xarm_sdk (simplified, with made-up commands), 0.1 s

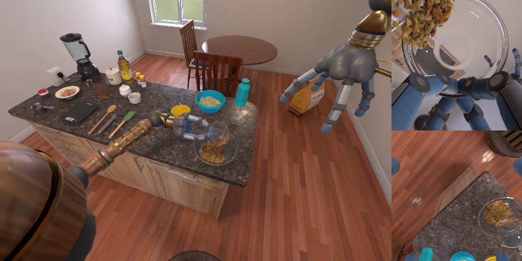R 644 -213 1360, 0 0 -100, 0 100 0, 195, tips 0 -110 179, 109 0 179, 0 109 179, -109 0 179. L 605 127 1149, -3 -100 4, 100 -3 -5, 4, tips 0 13 175, 10 2 174, -1 -11 174, -11 -1 175. Camera 114 27 1685, 65 23 -73, 33 -95 0
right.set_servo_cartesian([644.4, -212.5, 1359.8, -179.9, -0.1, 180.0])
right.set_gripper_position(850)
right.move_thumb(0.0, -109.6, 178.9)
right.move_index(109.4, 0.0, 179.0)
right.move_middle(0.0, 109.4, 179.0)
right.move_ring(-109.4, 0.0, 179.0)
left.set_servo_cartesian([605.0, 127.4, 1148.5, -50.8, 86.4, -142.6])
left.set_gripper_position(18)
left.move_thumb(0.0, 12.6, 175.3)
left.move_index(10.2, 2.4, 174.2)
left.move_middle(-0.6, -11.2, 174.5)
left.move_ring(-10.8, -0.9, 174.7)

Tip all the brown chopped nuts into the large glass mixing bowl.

right.set_servo_cartesian([644.3, -212.6, 1359.9, -179.9, 0.0, 180.0])
left.set_servo_cartesian([608.5, 142.2, 1154.6, -26.3, 79.7, -115.3])
left.set_gripper_position(0)
left.move_thumb(0.0, -3.6, 164.3)
left.move_index(-13.5, -0.1, 157.0)
left.move_middle(0.3, 13.6, 156.6)
left.move_ring(13.8, 0.3, 157.4)
